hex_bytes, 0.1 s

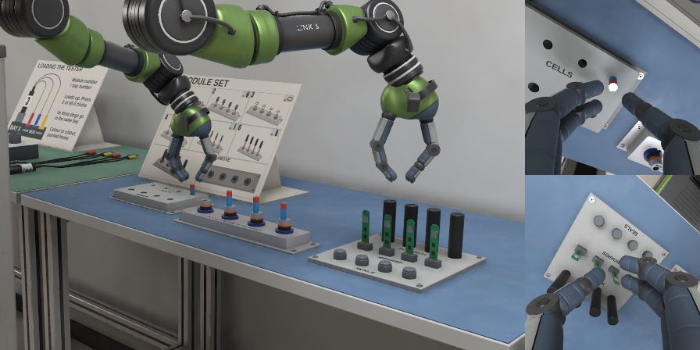R 228 220 1158, -7 100 -6, -100 -7 3, 15, tips 0 -16 145, 12 16 147, -12 16 147. L -152 318 1595, 0 100 0, 95 0 -30, 19, tips 0 19 146, 12 -18 147, -12 -18 146. Base. Camera 388, 0 20 98, 100 -2 0

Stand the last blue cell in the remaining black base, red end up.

800800800800800800E228008008008008008008008008007FF80083F800800800D88800800800800800800800800800800800800
